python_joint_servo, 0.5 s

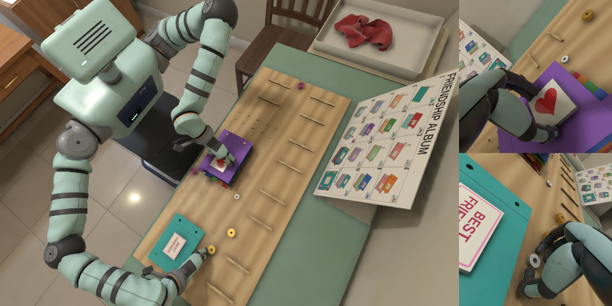R joints 72 75 -49 74 142 -84 -41, 611 -334 787, 0 0 -100, 27 96 0, 14, tips 14 20 90, 14 58 92, 5 36 62. L joints 139 39 -106 115 96 -80 134, 511 -14 861, 0 1 -100, -100 -1 0, 51, tips 13 -8 104, 18 -71 105, 4 -72 105. Torso joints 102. Base. Camera 739 -164 1551, -29 24 -93, 84 53 -13
right.servo_j([1.257, 1.300, -0.857, 1.297, 2.486, -1.467, -0.714])
right.gripper.move(0.014)
right.move_thumb(0.014, 0.020, 0.090)
right.move_index(0.014, 0.058, 0.092)
right.move_middle(0.005, 0.036, 0.062)
left.servo_j([2.434, 0.687, -1.850, 2.015, 1.678, -1.391, 2.334])
left.gripper.move(0.051)
left.move_thumb(0.013, -0.008, 0.104)
left.move_index(0.018, -0.071, 0.105)
left.move_middle(0.004, -0.072, 0.105)
torso.move(0.102)
base.move(0.000, 0.000, 0.000)

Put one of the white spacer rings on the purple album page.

right.servo_j([1.257, 1.301, -0.857, 1.298, 2.486, -1.467, -0.715])
right.gripper.move(0.005)
right.move_thumb(0.015, 0.025, 0.091)
right.move_index(0.015, 0.048, 0.092)
left.servo_j([2.437, 0.669, -1.875, 2.016, 1.657, -1.370, 2.351])
left.gripper.move(0.036)
left.move_thumb(0.014, -0.022, 0.104)
left.move_index(0.018, -0.062, 0.105)
left.move_middle(0.004, -0.067, 0.105)
